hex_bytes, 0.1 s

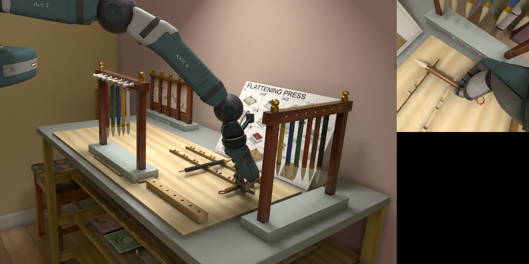R 140 428 970, -10 85 53, 54 49 -69, 3, tips 15 34 125, 16 60 126, 6 43 74. Base. Camera 462, 1 28 96, 100 -5 0

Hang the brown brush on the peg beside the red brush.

800800800800800800FFF8068267F38077D77F2800800800800800800
